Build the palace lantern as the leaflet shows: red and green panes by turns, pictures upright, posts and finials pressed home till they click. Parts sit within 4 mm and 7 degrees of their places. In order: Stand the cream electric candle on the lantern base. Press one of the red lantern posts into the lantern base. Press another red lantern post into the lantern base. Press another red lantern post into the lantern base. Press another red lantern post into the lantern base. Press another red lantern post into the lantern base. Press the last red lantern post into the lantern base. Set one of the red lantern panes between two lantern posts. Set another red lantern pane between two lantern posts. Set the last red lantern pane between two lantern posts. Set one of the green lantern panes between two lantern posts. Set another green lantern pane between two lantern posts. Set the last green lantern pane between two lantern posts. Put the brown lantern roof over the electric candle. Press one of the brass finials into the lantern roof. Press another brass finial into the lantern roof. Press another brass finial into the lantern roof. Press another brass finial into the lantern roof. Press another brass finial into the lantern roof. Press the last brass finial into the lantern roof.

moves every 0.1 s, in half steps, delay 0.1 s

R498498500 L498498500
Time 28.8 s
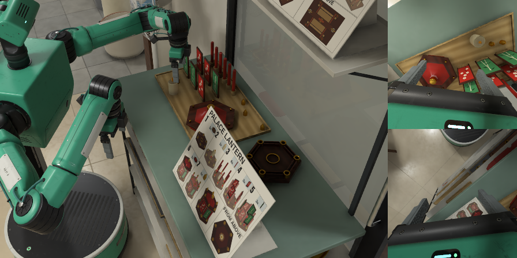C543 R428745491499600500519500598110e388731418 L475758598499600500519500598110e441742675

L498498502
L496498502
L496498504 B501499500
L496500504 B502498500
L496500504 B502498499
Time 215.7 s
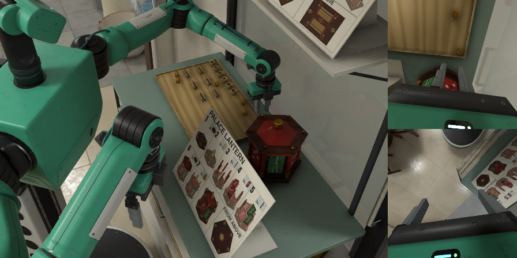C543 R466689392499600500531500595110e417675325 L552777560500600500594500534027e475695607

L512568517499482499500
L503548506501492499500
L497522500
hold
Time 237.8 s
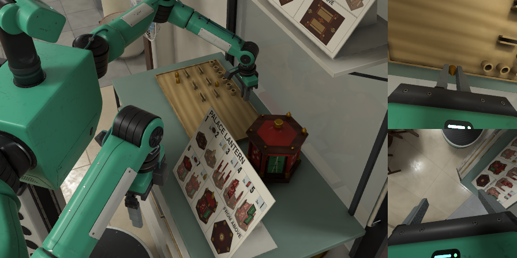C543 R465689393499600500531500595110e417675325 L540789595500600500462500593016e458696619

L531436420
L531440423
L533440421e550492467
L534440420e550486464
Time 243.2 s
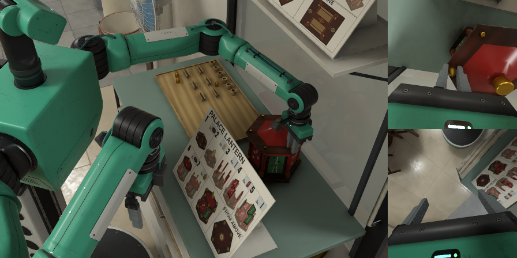C543 R466689392499600500531500595110e417675325 L569763499500600500462500593026e504696566

hold
L497490500
L497470500
L495446506
L488424516
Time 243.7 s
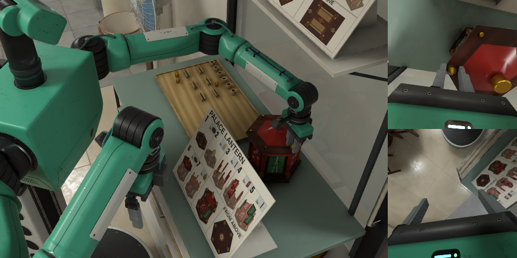C543 R466689392499600500531500595110e417675325 L569760499500600500462500593026e504695566

L478420532e488464530
L467432559
L457458581
L454482594
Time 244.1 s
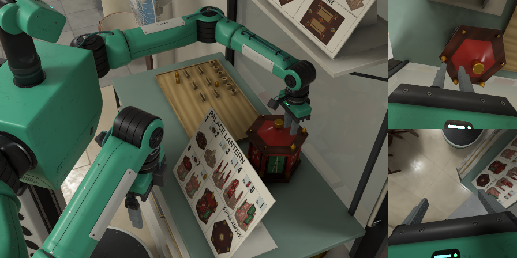C543 R466689392499600500531500595110e417674325 L565745506500600500462500592026e500688575

L457498596
L458510595
L457516596
L457520596
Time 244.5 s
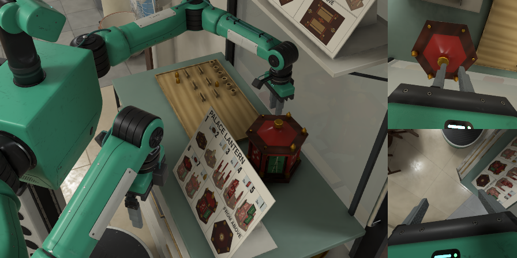C543 R466689392499600500531500595110e417674325 L555744527500600500462500592026e489689593

L459522593500500500503
L462526593
L462530593
L462532593
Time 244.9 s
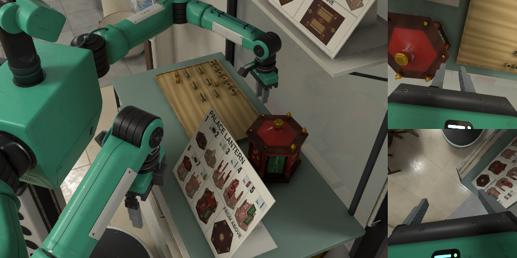C543 R466689392499600500531500595110e417674325 L547749548500600500462500593029e474691608

L463532592
L463532592
L463532592
L463534592
